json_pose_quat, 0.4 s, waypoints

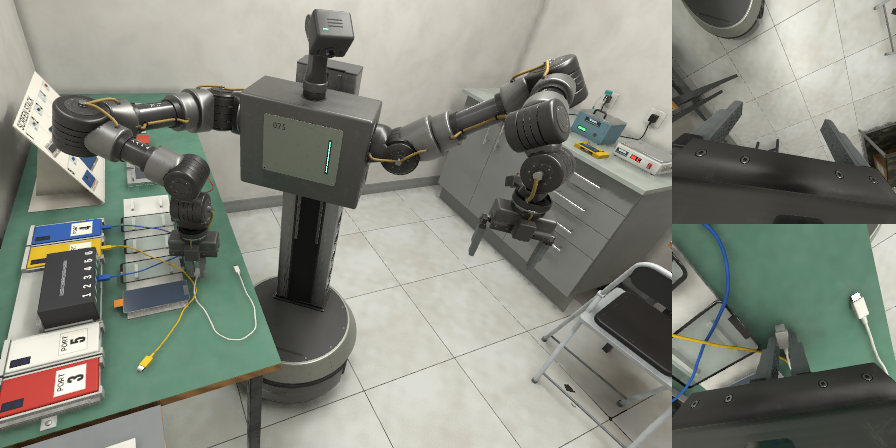R 407 -170 15, 0 0 -100, -33 94 0, 15. L 367 515 272, 0 0 -100, 0 100 0, 110. Base. Camera 1057 252 765, -79 -11 -60, -23 96 14
{"right": {"position": [0.407, -0.170, 0.015], "rotation": [0.002, 0.168, -0.986, 0.002], "gripper": 0.015}, "left": {"position": [0.367, 0.515, 0.272], "rotation": [0.001, 0.000, -1.000, 0.000], "gripper": 0.110}, "base": [0.000, 0.000, 0.000]}

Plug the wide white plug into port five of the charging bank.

{"right": {"position": [0.410, -0.176, 0.080], "rotation": [0.003, 0.287, -0.958, 0.002], "gripper": 0.006}, "left": {"position": [0.367, 0.515, 0.273], "rotation": [0.000, 0.000, -1.000, 0.000]}}
